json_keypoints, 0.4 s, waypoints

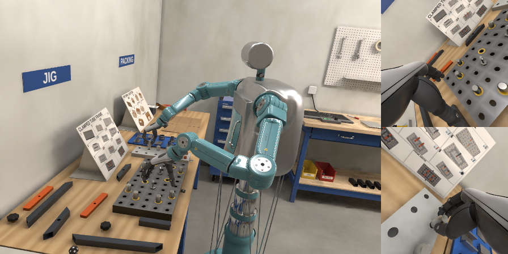R 551 -352 73, 0 0 -100, 99 -17 0, 17, tips 16 31 124, 24 62 125, 7 62 125. L 462 300 168, 0 0 -100, -94 34 0, 96, tips 15 12 123, 21 -106 124, 4 -106 125. Base. Camera 442 1331 733, -8 -95 -30, -99 5 10
{"right": {"points": [550.7, -351.6, 192.9, 532.8, -348.8, 72.8, 568.9, -355.1, 72.9], "thumb": [15.7, 30.5, 123.7], "index": [23.9, 61.9, 124.8], "middle": [6.7, 62.4, 124.9]}, "left": {"points": [461.7, 300.1, 287.8, 407.5, 319.8, 167.6, 516.6, 280.4, 167.9], "thumb": [15.2, 12.0, 123.1], "index": [21.2, -105.6, 124.2], "middle": [4.1, -106.2, 125.3]}, "base": [0.0, 0.0, 0.000]}

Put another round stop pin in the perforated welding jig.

{"right": {"points": [514.4, -279.6, 212.9, 503.3, -278.2, 92.9, 525.4, -281.9, 92.9], "thumb": [16.5, 41.0, 121.0], "index": [22.8, 56.5, 123.4], "middle": [6.3, 57.4, 122.9]}, "left": {"points": [461.7, 300.4, 287.4, 407.5, 320.1, 167.3, 516.6, 280.7, 167.5]}, "base": [0.0, 0.7, 0.000]}
